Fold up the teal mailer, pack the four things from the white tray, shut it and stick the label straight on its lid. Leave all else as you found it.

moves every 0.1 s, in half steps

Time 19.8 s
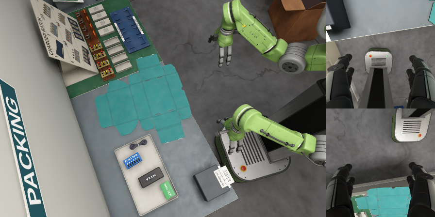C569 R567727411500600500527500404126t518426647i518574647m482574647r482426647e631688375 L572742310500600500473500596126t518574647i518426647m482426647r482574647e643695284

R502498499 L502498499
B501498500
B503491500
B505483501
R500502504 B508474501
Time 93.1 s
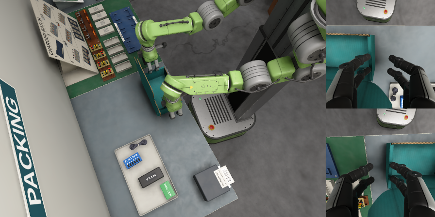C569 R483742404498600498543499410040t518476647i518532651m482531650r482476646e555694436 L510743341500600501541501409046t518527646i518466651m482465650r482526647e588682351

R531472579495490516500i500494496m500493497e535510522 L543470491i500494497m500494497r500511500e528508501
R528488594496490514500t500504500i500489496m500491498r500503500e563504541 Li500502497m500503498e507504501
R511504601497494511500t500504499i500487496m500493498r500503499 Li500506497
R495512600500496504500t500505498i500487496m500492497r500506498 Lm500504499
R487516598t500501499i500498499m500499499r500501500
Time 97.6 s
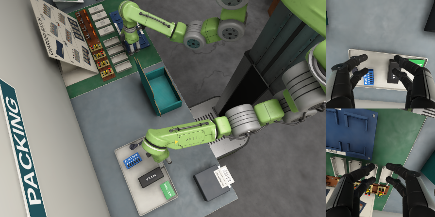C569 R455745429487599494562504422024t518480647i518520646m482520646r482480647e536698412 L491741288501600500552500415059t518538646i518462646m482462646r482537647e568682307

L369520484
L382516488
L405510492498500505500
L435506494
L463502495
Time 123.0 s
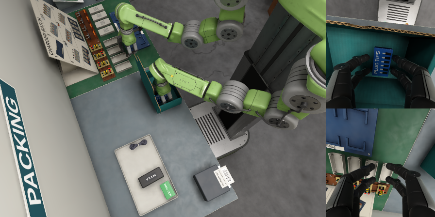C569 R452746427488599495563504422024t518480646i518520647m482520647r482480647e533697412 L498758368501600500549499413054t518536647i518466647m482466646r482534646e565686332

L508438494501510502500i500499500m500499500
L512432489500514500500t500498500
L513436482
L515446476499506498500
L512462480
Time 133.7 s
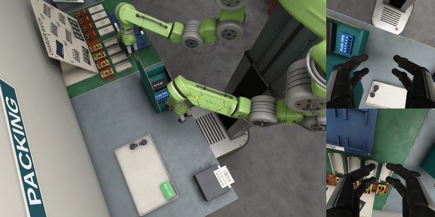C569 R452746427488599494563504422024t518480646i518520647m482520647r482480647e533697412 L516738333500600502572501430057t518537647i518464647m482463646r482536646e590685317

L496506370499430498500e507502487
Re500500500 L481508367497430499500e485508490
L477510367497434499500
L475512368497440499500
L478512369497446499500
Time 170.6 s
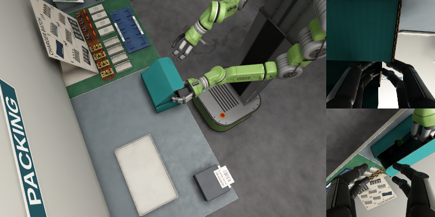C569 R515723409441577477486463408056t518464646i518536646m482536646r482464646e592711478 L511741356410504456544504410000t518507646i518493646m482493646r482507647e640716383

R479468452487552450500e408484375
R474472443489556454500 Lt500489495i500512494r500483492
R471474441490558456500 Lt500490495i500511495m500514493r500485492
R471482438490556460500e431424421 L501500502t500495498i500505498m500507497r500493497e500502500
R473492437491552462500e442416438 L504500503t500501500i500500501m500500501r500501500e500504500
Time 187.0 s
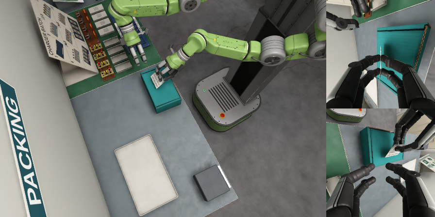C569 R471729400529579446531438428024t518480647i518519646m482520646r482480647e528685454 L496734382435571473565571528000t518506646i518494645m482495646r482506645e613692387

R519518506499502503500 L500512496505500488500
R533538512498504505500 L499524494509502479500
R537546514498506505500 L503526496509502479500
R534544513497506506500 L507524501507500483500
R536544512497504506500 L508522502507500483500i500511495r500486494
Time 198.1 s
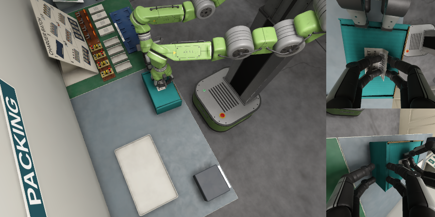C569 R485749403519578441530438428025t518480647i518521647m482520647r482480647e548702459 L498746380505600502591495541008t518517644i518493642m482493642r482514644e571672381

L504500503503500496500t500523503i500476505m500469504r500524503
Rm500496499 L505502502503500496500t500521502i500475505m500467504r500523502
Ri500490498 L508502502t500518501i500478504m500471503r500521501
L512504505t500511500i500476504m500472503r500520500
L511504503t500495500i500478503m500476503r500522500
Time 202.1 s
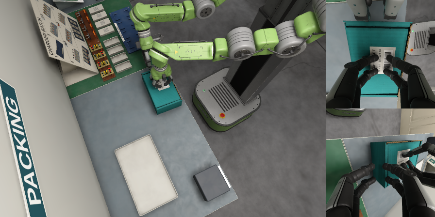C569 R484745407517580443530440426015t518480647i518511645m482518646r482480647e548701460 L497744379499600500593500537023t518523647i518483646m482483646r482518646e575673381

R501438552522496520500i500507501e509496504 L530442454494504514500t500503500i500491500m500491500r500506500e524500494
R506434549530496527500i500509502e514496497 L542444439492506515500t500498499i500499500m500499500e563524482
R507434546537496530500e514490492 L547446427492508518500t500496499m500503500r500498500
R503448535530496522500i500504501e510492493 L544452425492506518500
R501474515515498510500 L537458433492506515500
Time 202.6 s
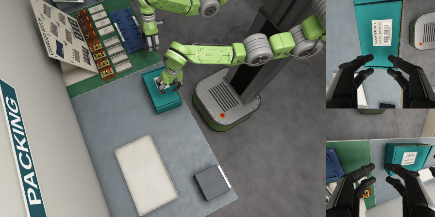C569 R484730420500594465543468415023t518480647i518519647m482520646r482480647e553700460 L506730362484599494593517531032t518524647i518476647m482476647r482524647e592678377

L527468449492504511500i500501500r500499500
L517478468495502507500
L509488484497502504500
hold
hold
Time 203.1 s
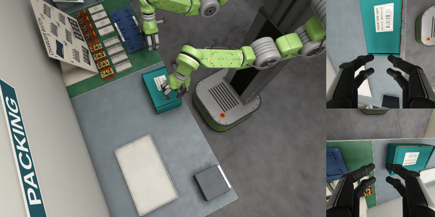C569 R483729421499594466543470415024t518480647i518519647m482520646r482480647e553700460 L509724354477597491593524528030t518523646i518477647m482477647r482523647e598680375

L504500500
hold
hold
hold
hold
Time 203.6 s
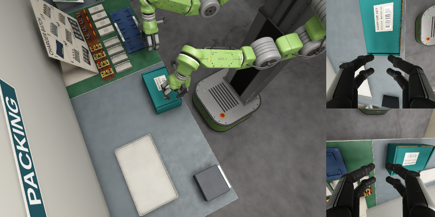C569 R483729420499594466543470415024t518480647i518519647m482520646r482480647e553700460 L510724354477597491593524528030t518523646i518477647m482477647r482523647e598680375

hold
hold
hold
hold
hold
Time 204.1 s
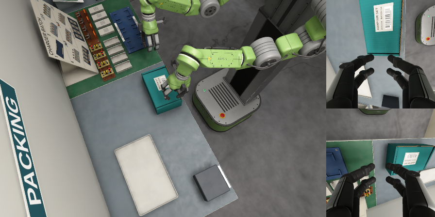C569 R483729420499594466543470415024t518480647i518519647m482520646r482480647e553700460 L510725354477597491593524528030t518523646i518477647m482477647r482523647e598680375

done
